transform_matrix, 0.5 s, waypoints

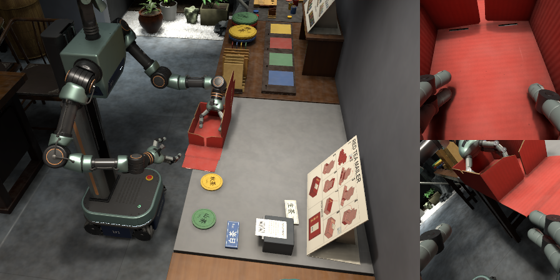R 413 -213 858, 42 84 -34, 72 -54 -45, 90, tips 0 -54 145, 12 53 147, -12 53 147. L 574 8 822, -9 -72 -69, -98 20 -8, 90, tips 0 54 146, 12 -52 146, -12 -54 147. Base. Camera 794 -1454 2054, -11 74 -67, 99 14 -1
right matrix: 0.560 0.716 0.418 0.413 0.057 -0.536 0.842 -0.213 0.827 -0.448 -0.341 0.858; gripper: 0.090; thumb: 0.000 -0.054 0.145; index: 0.012 0.053 0.147; middle: -0.012 0.053 0.147
left matrix: -0.189 -0.978 -0.092 0.574 -0.664 0.196 -0.722 0.008 0.724 -0.076 -0.686 0.822; gripper: 0.090; thumb: 0.000 0.054 0.146; index: 0.012 -0.052 0.146; middle: -0.012 -0.054 0.147
base: 0.000 0.000 0.000

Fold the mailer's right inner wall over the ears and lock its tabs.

right matrix: 0.130 0.861 0.492 0.391 0.321 -0.506 0.801 -0.236 0.938 0.054 -0.342 0.766; thumb: 0.000 -0.054 0.146; index: 0.012 0.052 0.147
left matrix: -0.187 -0.978 -0.092 0.574 -0.672 0.195 -0.714 0.008 0.716 -0.072 -0.694 0.804; gripper: 0.087; thumb: 0.000 0.048 0.146; index: 0.012 -0.053 0.146; middle: -0.012 -0.060 0.146
